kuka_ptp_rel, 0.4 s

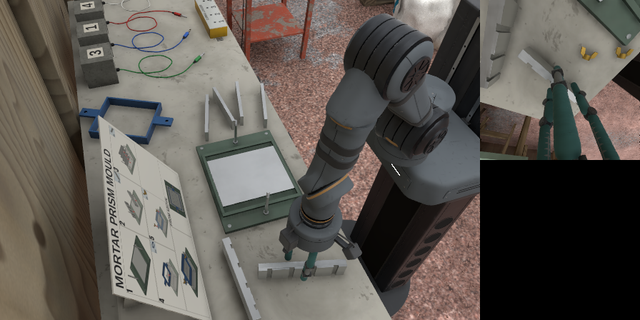R joints -42 23 30 144 -5 7 36, 397 184 50, 0 -1 -100, -26 -97 1, 51. Torso joints 816. Base. Camera 669 530 894, -21 -61 -77, -95 31 1

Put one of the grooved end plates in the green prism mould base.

PTP_REL {A1 -2.04, A2 3.17, A3 4.03, A4 -0.70, A5 -3.70, A6 -3.84, A7 4.50}
